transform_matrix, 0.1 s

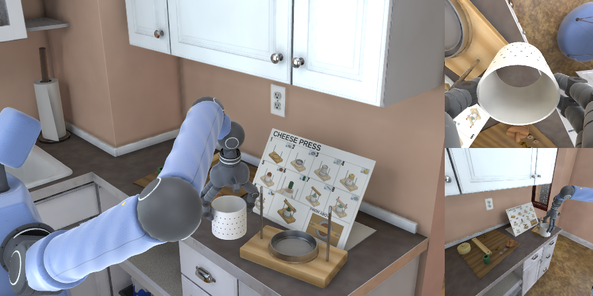R 605 -321 1075, 9 20 -98, -91 41 0, 96, tips 0 -61 177, 15 57 178, -15 58 178. Base. Camera -129 -1420 1826, 50 77 -39, 83 -56 -3
matrix: -0.396 -0.914 0.088 0.605 -0.891 0.405 0.204 -0.321 -0.222 0.002 -0.975 1.075; gripper: 0.096; thumb: 0.000 -0.061 0.177; index: 0.015 0.057 0.178; middle: -0.015 0.058 0.178
base: 0.000 0.000 0.000

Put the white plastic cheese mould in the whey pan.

matrix: -0.399 -0.913 0.086 0.626 -0.893 0.408 0.191 -0.370 -0.209 -0.001 -0.978 1.075; gripper: 0.081; thumb: 0.000 -0.042 0.176; index: 0.015 0.042 0.177; middle: -0.015 0.042 0.177
